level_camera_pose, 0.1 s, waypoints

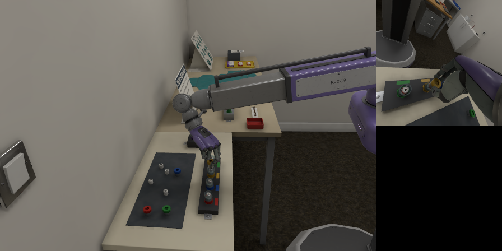R 47 587 856, 0 100 0, 70 0 -72, 20, tips 15 28 122, 24 63 122, 6 63 123, -7 29 64, -17 31 57. Base. Camera 671, -3 46 89, 100 6 0
R512647464500600500570500428020t500500500i500500500m500500500r500500500l500500500 B500500500

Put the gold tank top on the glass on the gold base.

R512648464500600500569500428005t501508498i499496499m500495498r500500499l500500501
